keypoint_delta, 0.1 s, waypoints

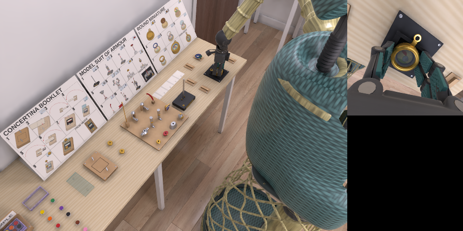R 261 1286 1302, -1 100 0, 34 0 94, 55. Camera 1324, 0 80 60, 100 0 0

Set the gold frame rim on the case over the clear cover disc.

R500502501502500505498500494
